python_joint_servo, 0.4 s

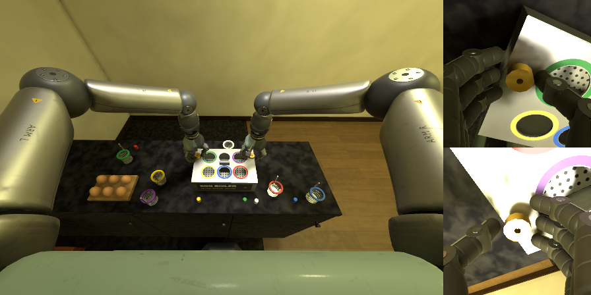R joints 99 25 -119 92 -64 6 92, 552 -149 1011, 0 -1 -100, 43 90 -1, 36, tips 0 -26 145, 23 21 146, 0 27 147, -23 22 146. L joints 98 21 -119 90 -64 8 -95, 554 122 1011, -1 0 -100, 30 -96 0, 34, tips 0 27 145, 23 -22 146, 0 -25 147, -23 -22 146. Torso joints 887. Base. Head 0 52. Camera 133 0 1611, 62 0 -79, 0 -100 0
right.servo_j([1.726, 0.432, -2.084, 1.607, -1.124, 0.113, 1.608])
right.gripper.move(0.036)
right.move_thumb(0.000, -0.026, 0.145)
right.move_index(0.023, 0.021, 0.146)
right.move_middle(0.000, 0.027, 0.147)
right.move_ring(-0.023, 0.022, 0.146)
left.servo_j([1.717, 0.371, -2.074, 1.564, -1.119, 0.144, -1.651])
left.gripper.move(0.034)
left.move_thumb(0.000, 0.027, 0.145)
left.move_index(0.023, -0.022, 0.146)
left.move_middle(0.000, -0.025, 0.147)
left.move_ring(-0.023, -0.022, 0.146)
torso.move(0.887)
base.move(0.000, 0.000, 0.000)
head.move(0.001, 0.900)

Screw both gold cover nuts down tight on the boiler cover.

right.servo_j([1.800, 0.393, -2.210, 1.625, -1.016, 0.175, 0.816])
right.gripper.move(0.034)
right.move_thumb(0.000, -0.027, 0.145)
right.move_index(0.023, 0.025, 0.147)
right.move_middle(0.000, 0.025, 0.147)
right.move_ring(-0.023, 0.025, 0.147)
left.servo_j([1.627, 0.401, -1.932, 1.536, -1.232, 0.066, -0.867])
left.gripper.move(0.035)
left.move_index(0.023, -0.025, 0.147)
left.move_middle(0.000, -0.026, 0.147)
left.move_ring(-0.023, -0.024, 0.146)
torso.move(0.889)
head.move(-0.001, 0.900)
